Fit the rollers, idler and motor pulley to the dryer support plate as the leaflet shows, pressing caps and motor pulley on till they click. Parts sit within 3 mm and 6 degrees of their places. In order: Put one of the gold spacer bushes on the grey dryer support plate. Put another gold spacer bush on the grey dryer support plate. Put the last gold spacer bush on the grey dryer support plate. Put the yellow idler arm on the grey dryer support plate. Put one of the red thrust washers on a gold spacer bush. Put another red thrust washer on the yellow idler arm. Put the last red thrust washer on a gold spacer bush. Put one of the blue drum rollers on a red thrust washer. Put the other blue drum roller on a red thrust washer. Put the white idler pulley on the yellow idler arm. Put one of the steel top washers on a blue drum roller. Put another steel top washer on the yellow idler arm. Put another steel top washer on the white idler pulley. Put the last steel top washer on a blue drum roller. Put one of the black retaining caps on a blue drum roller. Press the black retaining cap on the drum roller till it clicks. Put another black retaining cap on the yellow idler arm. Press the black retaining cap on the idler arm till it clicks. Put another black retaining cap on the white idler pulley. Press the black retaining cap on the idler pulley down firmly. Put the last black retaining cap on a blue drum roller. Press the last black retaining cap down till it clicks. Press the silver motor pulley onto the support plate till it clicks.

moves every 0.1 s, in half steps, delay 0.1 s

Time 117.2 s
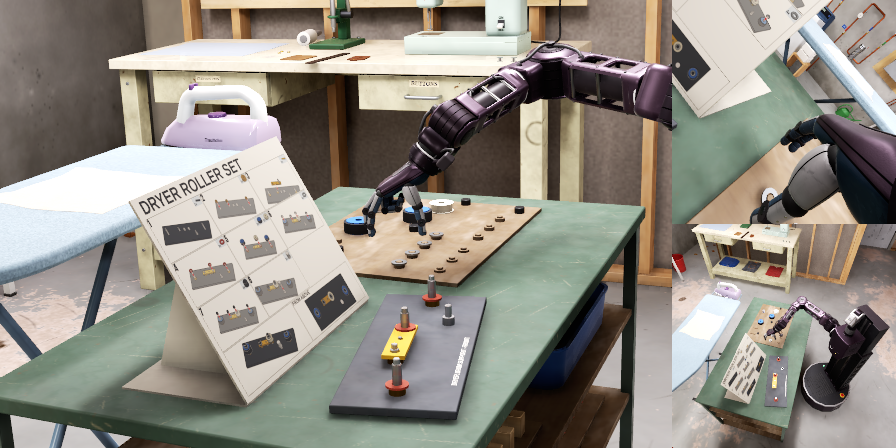C516 R518632708500600500402500518072t513497605i520581605m505582605r491534555l482533550e593574746

R476506611502528500500e514506509
R474506611500528502500
R474504609500528502500
R474506611502528500500
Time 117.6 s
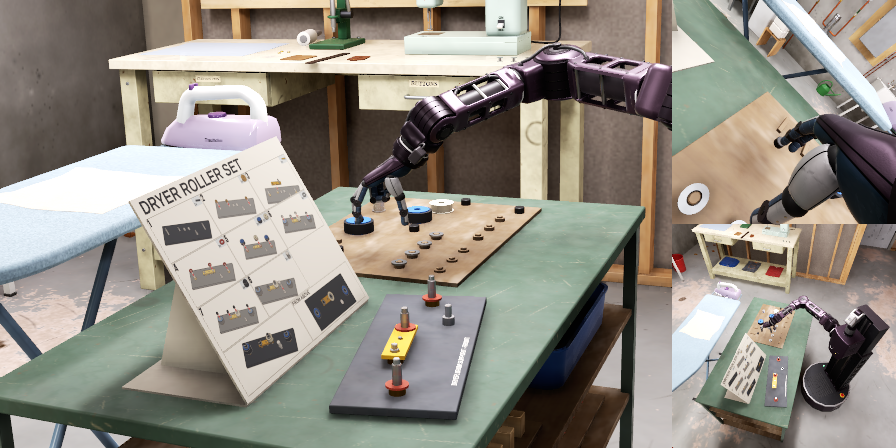C516 R512634732500600499407501538072t513497605i520581605m505582605r491534555l482533550e596576748

R474506611502528500500
R474506609502528502500
R474508601502526502500
R477510589502522500500e458502468
